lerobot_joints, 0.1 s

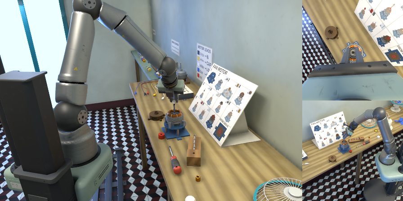R joints 7 20 -45 125 70 39 76, 432 -282 174, 53 0 -85, 0 -100 0, 16. Torso joints 507. Base. Camera -613 -518 610, 88 29 -38, 29 -95 -7
{"j1.pos": 6.8, "j2.pos": 19.8, "j3.pos": -44.5, "j4.pos": 125.3, "j5.pos": 70.5, "j6.pos": 39.1, "j7.pos": 76.1, "grip.pos": 15, "t1.pos": 507.1, "forward.pos": 0.0, "left.pos": 0.0, "turn_left.pos": 0.0}

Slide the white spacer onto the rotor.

{"j1.pos": 8.5, "j2.pos": 21.8, "j3.pos": -42.8, "j4.pos": 126.1, "j5.pos": 74.8, "j6.pos": 38.7, "j7.pos": 71.7, "grip.pos": 11, "t1.pos": 507.1, "forward.pos": 0.0, "left.pos": 0.0, "turn_left.pos": 0.0}
